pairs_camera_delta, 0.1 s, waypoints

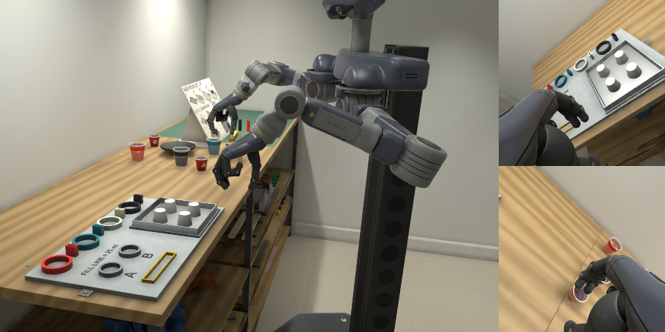R -93 -127 1663, -3 96 29, -99 -7 10, 46, tips 15 16 124, 24 77 125, 6 77 125, -10 40 66, -21 39 59. L -26 43 1113, -4 95 30, 98 9 -18, 47, tips 15 -16 125, 24 -78 126, 7 -77 126, -10 -41 66, -21 -39 60. Base. Camera 538, 4 -96 -29

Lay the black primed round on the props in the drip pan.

R: position x=+0 y=+1 z=-2 rotation rx=-0.2 ry=+0.2 rz=+0.3 grip=+1 thumb thumb_x=+0 thumb_y=+0 thumb_z=+0 ring ring_x=+0 ring_y=+0 ring_z=-1 little little_x=+0 little_y=+0 little_z=-1 | L: position x=+0 y=+1 z=-2 grip=+1 thumb thumb_x=-1 thumb_y=+1 thumb_z=+0 index index_x=+0 index_y=+0 index_z=+0 middle middle_x=+0 middle_y=+0 middle_z=+0 ring ring_x=+0 ring_y=+0 ring_z=+0 little little_x=+0 little_y=+0 little_z=+0 | base forward=-1 left=-9 turn_left=-2.2
